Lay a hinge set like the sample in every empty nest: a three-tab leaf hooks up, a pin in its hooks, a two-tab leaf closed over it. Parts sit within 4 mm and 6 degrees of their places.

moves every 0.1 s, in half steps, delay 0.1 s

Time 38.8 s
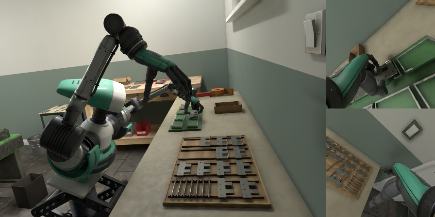C514 R496531405500600501598500482096t515488623i521606624m504606625r487607622l472604602e422550400 L531604598501600501401501516026t516481607i517425607m506456565r490459558l478459552e435587636

L500508500
L498506500
L498504500
hold
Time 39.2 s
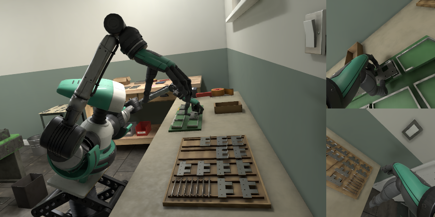C514 R496531405500600501598500482096t515488623i521606624m504606625r487607622l472604602e422550400 L531606598501600497401501515026t516481607i517425607m506456565r490459558l478459552e434588636

L500500500
hold
hold
Lt501498500i500502500
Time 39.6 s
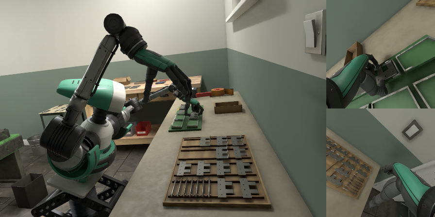C514 R496531405500600501598500482096t515488623i521606624m504606625r487607622l472604602e422550400 L531606598501600497401501515026t516481607i517425607m506456565r490459558l478459552e434588636

Lt500499500i500501500
Lt499501500i500499500
Lt499502500i500498500
Lt499503501i500497500
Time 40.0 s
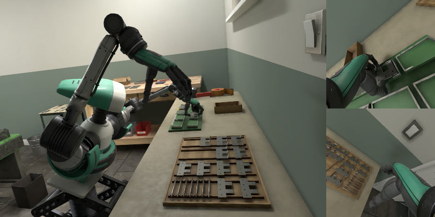C514 R496531405500600501598500482096t515488623i521606624m504606625r487607622l472604602e422550400 L531606598501600497401501515027t516482607i517425608m506456565r490459558l478459552e434588636

Lt500504502i499496502m500500502r500500502l500500502
Lm500501506r500500503
Lm500500506r500500504l501502505
L500496500m500500506r500500504
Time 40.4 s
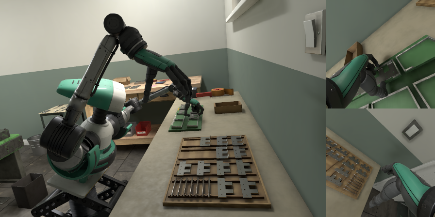C514 R496531405500600501598500482096t515488623i521606624m504606625r487607622l472604602e422550400 L531606598501600497401501515033t515486609i516420609m506456568r490459560l478459554e434588636

L500490500m500500504l501501504
L500480498r500500502l500500502
L499470496r500500502l500500502
L498464482m500500501
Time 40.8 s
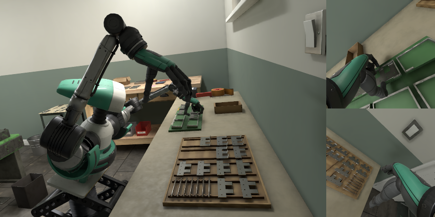C514 R496531405500600501598500482096t515488623i521606624m504606625r487607622l472604602e422550400 L531604598501600497401502515033t515486609i516420609m506456573r490459564l479461558e435587636

L499466458
L501474434r500501501
L499486411500502500500
L499492401500502498500
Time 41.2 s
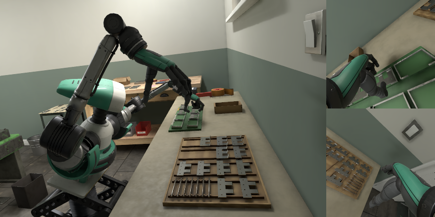C514 R496531405500600501598500482096t515488623i521606624m504606625r487607622l472604602e422550400 L531597587501600497401502515033t515486609i516420609m506456574r490459566l478461559e443585633

L499498397
L499500397
L499500397e556480469
L499500397500502498500
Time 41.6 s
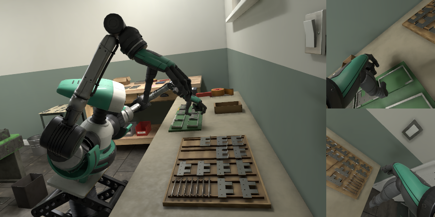C514 R496531405500600501598500482096t515488623i521606624m504606625r487607622l472604602e422550400 L532597565502600498401502516033t515486609i516420609m506456574r490460566l478461559e454582627

L499498397
L499500397
L499500399
L499500399500500498500e557478437
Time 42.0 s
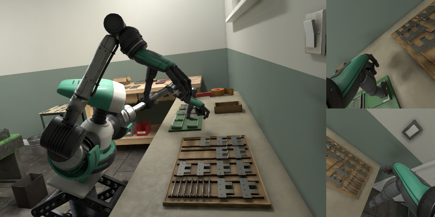C514 R496531405500600501598500482096t515488623i521606624m504606625r487607622l472604602e423550400 L532597544503600498401503516033t515486609i516420609m506456574r490460566l478461559e468578617

L499498397500502498500e553476432
L499498397e550478428
L499502397e546484425
L500506405500500498500e540488427
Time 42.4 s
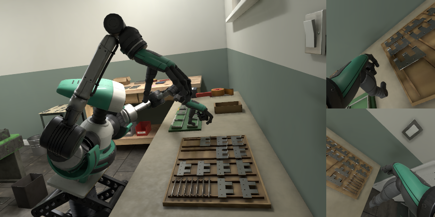C514 R496531405500600501598500481096t515488623i521606624m504606625r487607622l472604602e422550400 L532597521503600499402503517033t515486609i516420609m506456574r490460566l478461559e479573602

L499514417500502498500e531490433
L499518433
L500520450
L498522466500500498500
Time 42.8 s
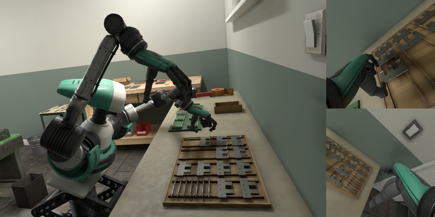C514 R496531405500600501598500482096t515488623i521606624m504606625r487607622l472604602e422550400 L533600505504600499402504518033t515486609i516420609m506456574r490460566l478461559e484573590

L499516478
L500510488
hold
hold
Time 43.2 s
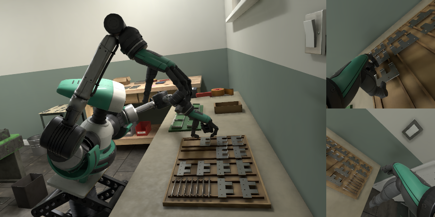C514 R496531405500600501598500482096t515488623i521606624m504606625r487607622l472604602e422550400 L533603500505600499402505518033t515486609i516420609m506456574r490460566l478461559e485573587

hold
L500512502
L500524500
L500526500
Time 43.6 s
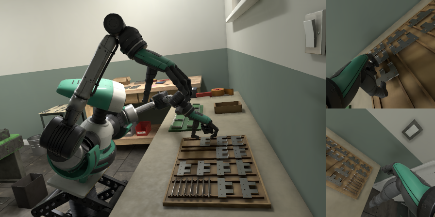C514 R496531405500600501598500482096t515488623i521606624m504606625r487607622l472604602e422550400 L533606501505600499402505518033t515486609i516420609m506456574r490460566l478461559e485575588

L500518500
L500512500
L498508500
hold
